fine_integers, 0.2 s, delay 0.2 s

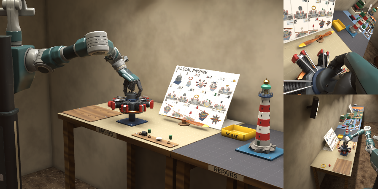R 260 -549 951, 0 2 -100, -20 -98 -2, 51, tips 15 12 124, 25 78 126, 6 78 125, -10 43 56, -22 42 51. Base. Camera -1795 -1160 1433, 94 26 -22, 26 -96 0
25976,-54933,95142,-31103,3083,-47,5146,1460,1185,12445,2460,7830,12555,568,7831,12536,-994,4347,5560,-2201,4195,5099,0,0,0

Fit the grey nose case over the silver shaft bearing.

25964,-54972,95245,-31126,2716,-56,5317,1461,1036,12452,2442,7937,12553,571,7946,12546,-1008,4287,5574,-2164,4200,5113,-6,-22,2
